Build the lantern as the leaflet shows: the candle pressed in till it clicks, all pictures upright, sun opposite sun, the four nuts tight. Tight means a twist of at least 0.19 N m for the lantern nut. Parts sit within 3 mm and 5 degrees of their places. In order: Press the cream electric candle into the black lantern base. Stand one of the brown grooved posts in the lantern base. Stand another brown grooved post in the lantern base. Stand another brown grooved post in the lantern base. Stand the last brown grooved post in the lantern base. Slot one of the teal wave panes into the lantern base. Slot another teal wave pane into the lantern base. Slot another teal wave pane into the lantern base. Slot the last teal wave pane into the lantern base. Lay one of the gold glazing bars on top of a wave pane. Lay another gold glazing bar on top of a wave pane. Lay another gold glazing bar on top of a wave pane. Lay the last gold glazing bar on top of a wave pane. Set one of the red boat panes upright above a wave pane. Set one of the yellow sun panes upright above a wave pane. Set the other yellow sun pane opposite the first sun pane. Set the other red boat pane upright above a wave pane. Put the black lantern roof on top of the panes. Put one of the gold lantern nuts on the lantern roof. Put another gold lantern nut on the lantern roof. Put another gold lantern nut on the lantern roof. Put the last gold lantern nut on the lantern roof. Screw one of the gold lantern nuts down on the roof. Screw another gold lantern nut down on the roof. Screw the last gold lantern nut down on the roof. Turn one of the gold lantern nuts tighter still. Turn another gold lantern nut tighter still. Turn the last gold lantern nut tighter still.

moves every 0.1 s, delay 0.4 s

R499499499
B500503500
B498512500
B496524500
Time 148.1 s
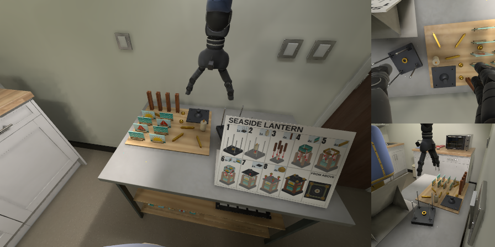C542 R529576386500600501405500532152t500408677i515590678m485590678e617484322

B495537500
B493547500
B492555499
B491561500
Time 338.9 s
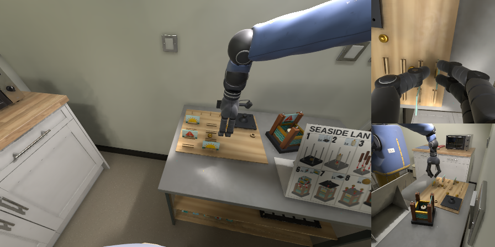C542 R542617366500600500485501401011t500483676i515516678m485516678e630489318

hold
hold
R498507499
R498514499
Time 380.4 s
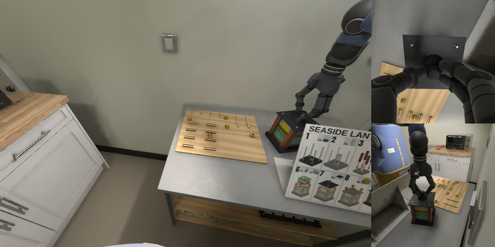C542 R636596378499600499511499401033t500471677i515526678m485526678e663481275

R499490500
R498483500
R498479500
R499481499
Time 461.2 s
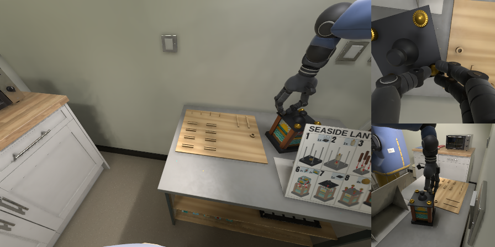C542 R623601387501600501406500533005t500485676i515513677m485513677e665497288

R497501499500547500500e498497500
R497501499500547500500e498497500
R497501500501548500500
R498501500501544500500e504511502
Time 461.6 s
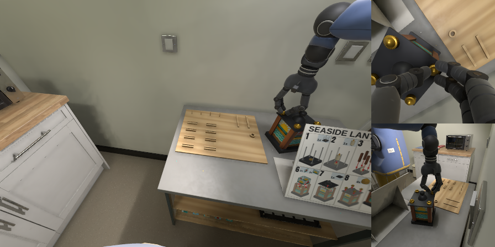C542 R622601387501600501457500590005t500485675i515513677m485513676e666501289

R498501500500527501500
R498501500500511500500
hold
hold
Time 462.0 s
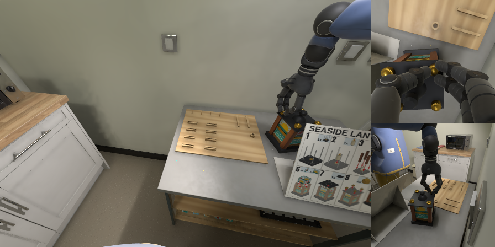C542 R622600387501600501513499599005t500485675i515513677m485513676e666500289

Rt500502499e499498500
R498500500500497500500t500501500e497492499
R499499500500481500500t500499500i500501500m500501500e494485498
R499499500500465500500t500497500i500503500m500503500
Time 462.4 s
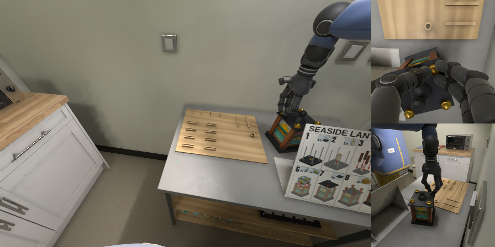C542 R622601387501600501523499597005t500485675i515513677m485513676e666501289

R499499500500455500500t500496500i500504500m500504500e496490498
R500499499500451500500t500495500i500505500m500506500
R500499499500450500500t500494501i500506501m500507501e496490498
R500499499500449500500t500494501i500505501
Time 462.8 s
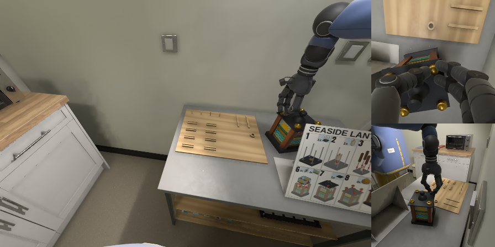C542 R622601387501600501490500599009t500483675i515514677m485514676e664495288

R499497500500449500500t500497501i500504501m500503501e495490499
R499498500500452500500m500502501
R499498500500454500500e494491501
R499499499500455500500e497497501
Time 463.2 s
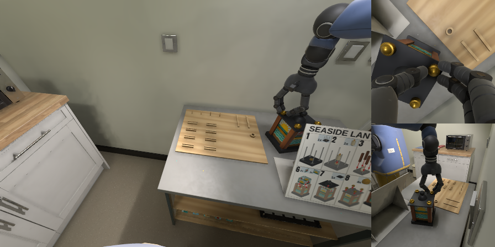C542 R622601387501600501432500574021t500477676i515520677m485520677e661491287

R498498500500453500500
R499499500500451500500
R499498500500450500500e493490502
R498498500500449500500
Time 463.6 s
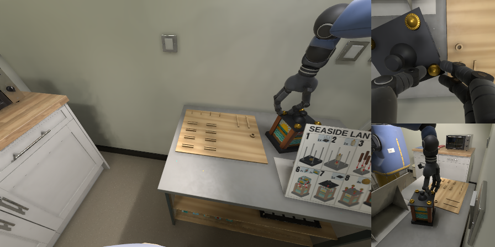C542 R622601387500600501401500514024t500476677i515522678m485522678e660487287

R498498500500449500500
R498499500500449500500e490489501
R498498500501449500500
R498498499501449500500e489487501
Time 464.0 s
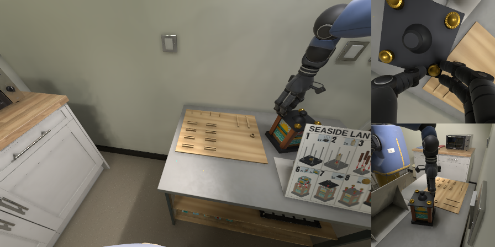C542 R622601388500600501416500445024t500476677i515522678m485522678e657483287

R499498499500449500500
R498498500500449500500
R498499500500448500500e487487503
R498498499501447500500
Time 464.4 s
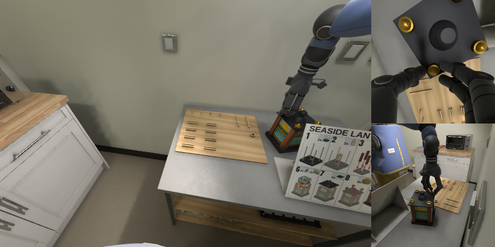C542 R622601388500600501476501403024t500476677i515522678m485522678e653477287

R498498499500447500500
R499498498500448500500e485487503
R499499499500449500500i500502501
R499498498501450500500e492494501
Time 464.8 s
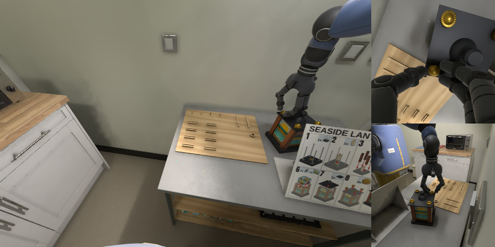C542 R622601388500600501557500418023t500476677i515521677m485522678e647470287

R498499498500451500500e499501501
R499501498500452500500e503505502
R499501499500466500500
R499500499500485500500
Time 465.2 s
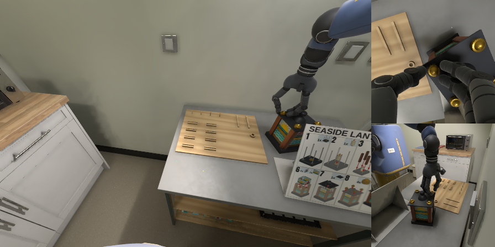C542 R622601388501600500595500469024t500476677i515523678m485521678e641465288

hold
hold
R498498500500500500500
hold
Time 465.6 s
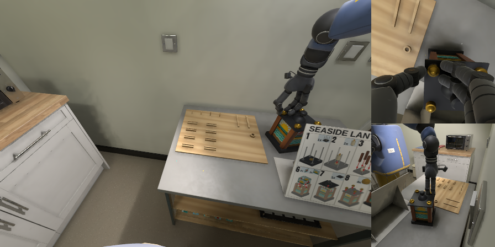C542 R622601387501600500598499518024t500476677i515523678m485522678e641465288

Rt500505500i500494500m500496500
hold
Rt500505500i500494500m500495500
Rt500502500i500494499m500495500
Rt500499500i500494500m500500501
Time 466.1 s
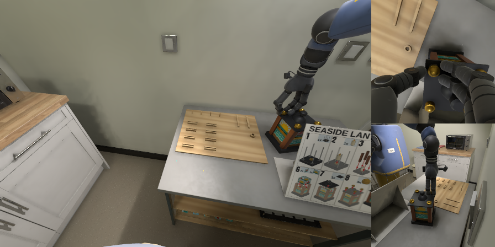C542 R622601388501600500598499518024t500476677i515523678m485522678e640465288

Rt500503499i500498499m500499499
Rt500508497i500496498m500496498
hold
R499499499500506500500e512513501
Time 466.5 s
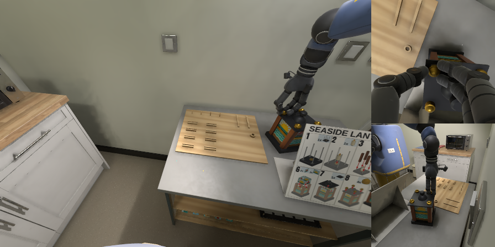C542 R622601388501600500598499518015t500480677i515516679m485518678e640465288

R499499499500526500500m500496499e530531500
R500500499500544500500t500502499i500497499
R500500499500551500500t500501500
R499500500500552500500
R499500500500552500500t500502500m500499500
R499500500500552500500
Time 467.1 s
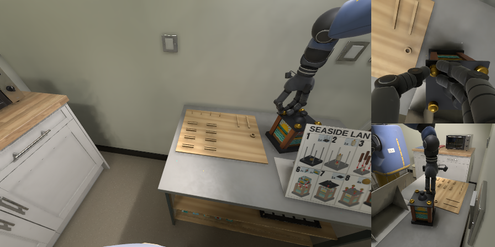C542 R622601388500600501600500494008t500484675i515514677m485516677e649473287

R499500500500552499500e509516504
R499501499499552500500m500498499
R499500499499551500500
R500501499500551500500e509516502
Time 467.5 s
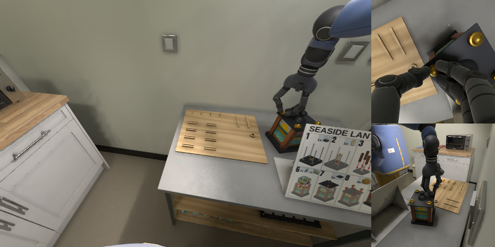C542 R622601388500600501569501428008t500484676i515513677m485515677e655480287

R499501499500551500500
R499500498500552500500
R499501499500552500500e507515503
R499501498499552500500
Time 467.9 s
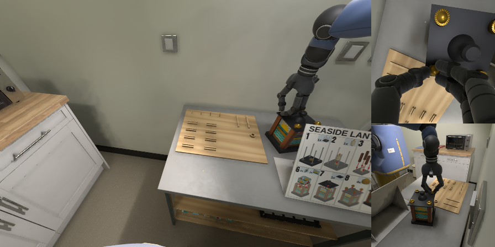C542 R622601388500600501493501400008t500484676i515513677m485515677e658486287

R498500498499552500500
R498501499500552500500t500503499e506515503
R499501499500551499500i500499500
R498500498500551500500i500498500
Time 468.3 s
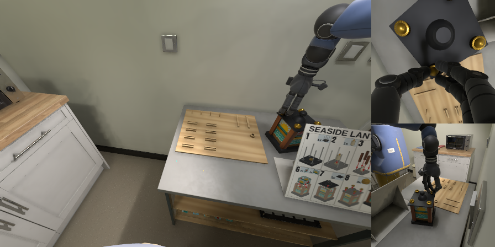C542 R622601388500600501434501425008t500484676i515513677m485514677e661491287

R498500498500551500500e505512502
R498501499500550500500
R497500499500550500500
R498500499500550500500e505513502
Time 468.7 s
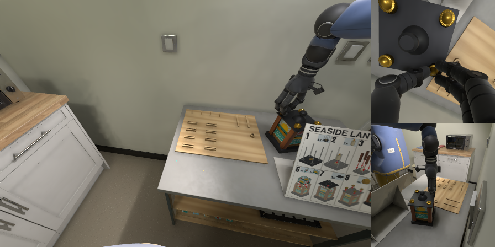C542 R623601388501600501401501489007t500483676i515513677m485514677e664496288

R498501499500549500500
R498500499500548500500e502507502
R498500499500547500500e498496500
R498501499500547500500e498496500
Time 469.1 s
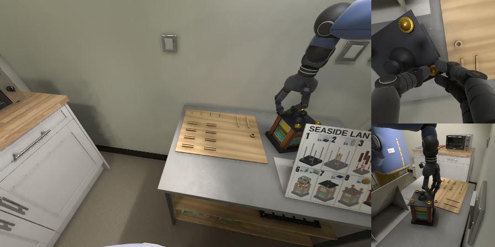C542 R622601387501600501418500557007t500483676i515512677m485514677e666500288

R498501500501548500500
R499501500500545500500
R500501500500528500500
hold
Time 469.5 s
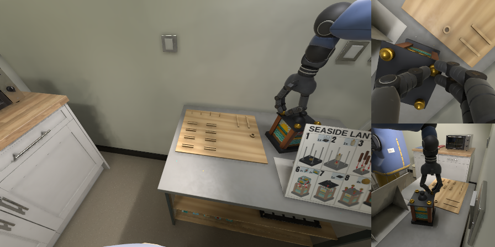C542 R622601387501600501472499596006t500484675i515510677m485515677e665499289

hold
hold
Rt500501500i500501501m500499500
Rt500499500i500501500m500501500
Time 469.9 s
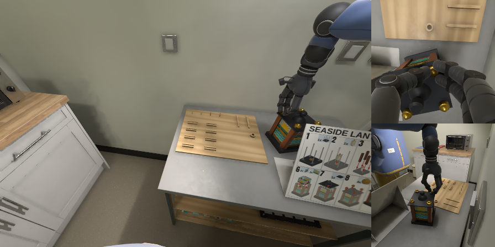C542 R622601387500600501522499598005t500485675i515508676m485515677e666502289

Rt500498500i500502500m500502500
Rt500497500i500504500m500503500
Rt500496500i500505500m500505500
Rt500494501i500512502m500506501
Rt500493501i500516503m500506501
Rt500495501i500518504m500502501
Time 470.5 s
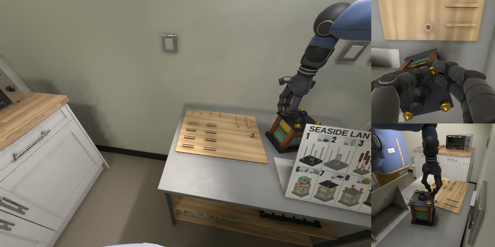C542 R622601387500600501522499598007t500483675i515508675m485516677e667502289

R499494499t500498501i500507502e497494500
R498488499i500500501e494487500
R497481499500497499500t500501500e492479497
R498475498500491500500e494483496
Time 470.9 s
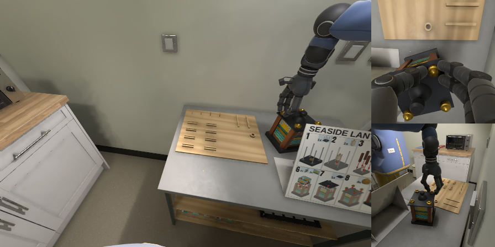C542 R622601387500600501522499598024t500476676i515522677m485522678e666502289

R499475496500480500500m500501500e498489495
R500481494500467500500e499492495
R500487493500457500500e498489494
R500490492500452500500
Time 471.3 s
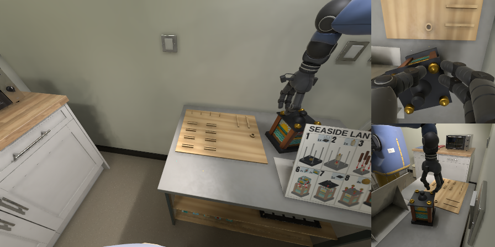C542 R622595387501600501516499599024t500476677i515523678m485522678e664494287

R500491491499450500500
R499492491499450499500e498490494
R499494492500450499500e497489494
R500495492500449500500e498490493
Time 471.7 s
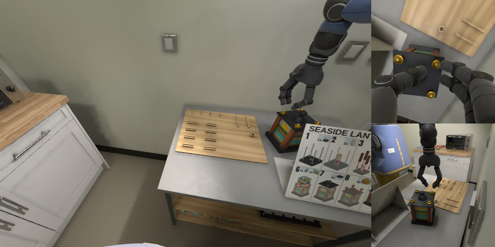C542 R622589384500600501461499592024t500476676i515523678m485523678e663489283

R500495491499449500500e499491493
R500496491499449500500e499492493
R500496491500449500500e499492493
R500497491500450500500e499492493
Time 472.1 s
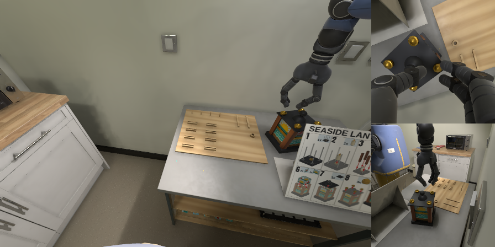C542 R623587381501600501409500542024t500476676i515523678m485523678e663484280

R500497492500450500500e499491493
R499499492500449500500e498492494
R500498491500449500500e498492493
R500498491500449500500e498492493
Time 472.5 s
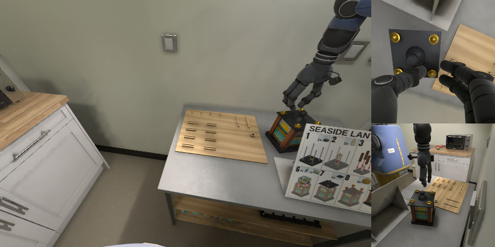C542 R623586377500600501408501461024t500476676i515523678m485523678e662480276

R500499491500449500500e498492494
R499499492500450500500e497492495
R500500491500450499500e497492494
R500500491500449500500e497492494
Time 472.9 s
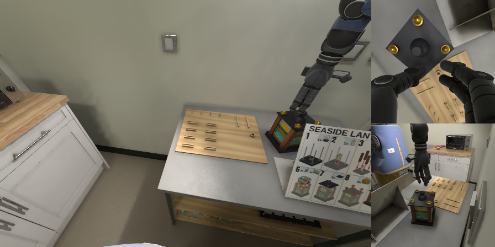C542 R624586374500600501450501413024t500476676i515523678m485523678e661475273

R500501491500449500500e498492494
R499501492500449500500e497492495
R499502491500449500500e497493495
R500503491500450500500e497494495
